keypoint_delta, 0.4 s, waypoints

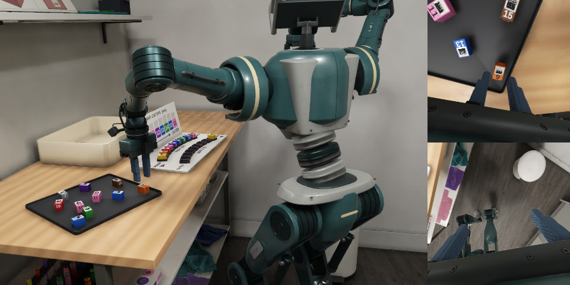R 350 179 1649, 0 100 0, 89 0 46, 110. L -233 434 1102, 1 100 0, 56 -1 83, 31. Base. Camera 1314, -1 29 96, 100 4 0

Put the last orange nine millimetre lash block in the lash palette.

R500500500 L500531501500501501501501500 B500500500
